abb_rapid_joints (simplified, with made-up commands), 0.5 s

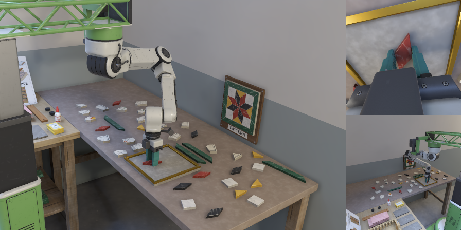R joints -17 85 136 133 -52 -62 58, 490 -119 27, 0 0 -100, 12 99 0, 36. Torso joints 501. Base. Camera -487 -1238 897, 64 66 -40, 73 -68 5
MoveAbsJ [-16.9,85.3,135.6,133.2,-51.5,-62.3,58.5], v10, fine, tool0;
g_MoveTo 35.7;
Set_torso [500.8];
Set_base [0.0,0.0,0.0];

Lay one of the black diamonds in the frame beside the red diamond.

MoveAbsJ [-15.9,87.0,132.5,134.8,-55.4,-64.1,57.3], v50, fine, tool0;
g_MoveTo 47.2;
